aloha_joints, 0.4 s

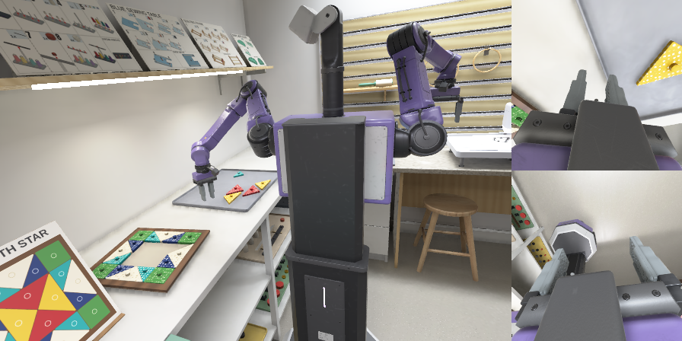R joints 162 -13 -27 98 45 -86 -5, 475 -346 323, 0 0 -100, 0 -100 0, 94. L joints 126 19 -73 125 89 -57 -59, 136 575 70, -1 0 -100, 85 -52 -1, 31. Torso joints 709. Base. Camera -834 -142 564, 86 41 -32, 40 -91 -11
[2.194, 0.326, -1.277, 2.187, 1.545, -0.989, -1.023, 0.33, 2.824, -0.228, -0.470, 1.707, 0.791, -1.496, -0.080, 1.00, 0.709, 0.000, 0.000, 0.000]

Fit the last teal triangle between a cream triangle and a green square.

[2.109, 0.218, -1.113, 1.912, 1.447, -1.053, -0.890, 0.33, 2.823, -0.227, -0.470, 1.708, 0.791, -1.494, -0.081, 1.00, 0.710, 0.000, 0.000, 0.000]
